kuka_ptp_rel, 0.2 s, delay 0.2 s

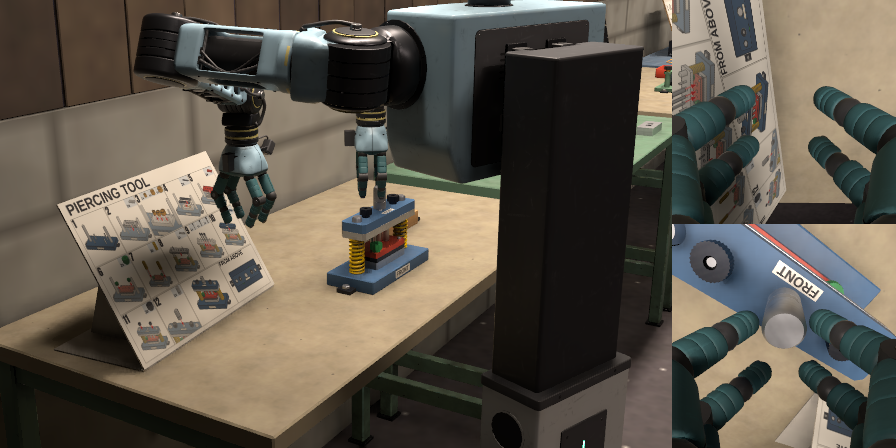R joints 75 38 -87 91 -102 84 89, 500 -159 181, -1 0 -100, -81 59 0, 30, tips 18 -23 131, 19 23 131, -19 18 129, -19 -16 129. L joints 97 36 -115 95 -86 69 -103, 487 154 189, 0 0 -100, -94 -34 0, 34, tips 18 25 131, 19 -25 131, -19 -25 131, -19 25 131. Torso joints 853. Base. Camera -849 992 665, 75 -59 -30, -62 -78 -1

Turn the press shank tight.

R: PTP_REL {A1 0.49, A2 1.72, A3 -0.90, A4 2.70, A5 0.16, A6 -0.93, A7 -22.49}
R: GRIP(28.6)
R: SET_ring({ring_x 0.0, ring_y -1.4, ring_z 0.6})
L: GRIP(34.2)
